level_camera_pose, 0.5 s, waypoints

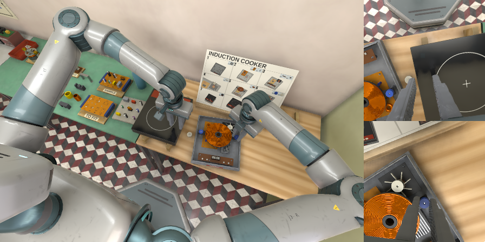R 224 768 341, -1 100 -1, 63 0 -77, 19. L -47 698 371, 0 100 0, -92 0 39, 33. Base. Camera 828, -3 87 48, 100 3 0
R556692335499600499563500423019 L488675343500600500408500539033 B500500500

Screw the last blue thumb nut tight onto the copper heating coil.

R556692335499600500563500422033
